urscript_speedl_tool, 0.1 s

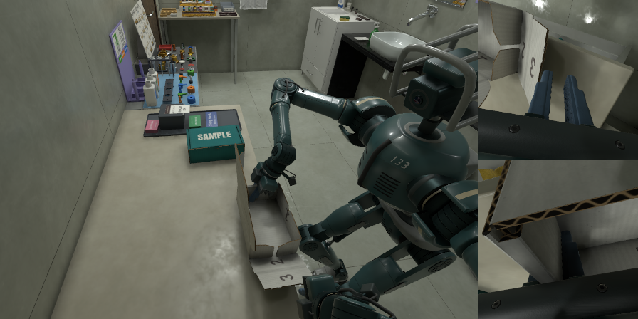R 58 704 631, -44 89 -6, 15 1 -99, 10. L 163 617 254, -9 85 52, 13 53 -84, 16. Base. Camera 1525, 1 65 76, 100 -2 0

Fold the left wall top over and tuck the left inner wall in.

speedl(in_tool([0.000, 0.000, 0.000, 0.00, 0.00, 0.00]), a=5) # right
rq_move(235) # right
speedl(in_tool([-0.005, 0.055, 0.099, 0.30, -0.03, -0.03]), a=5) # left
rq_move(218) # left
set_base([0.000, 0.000, 0.00])
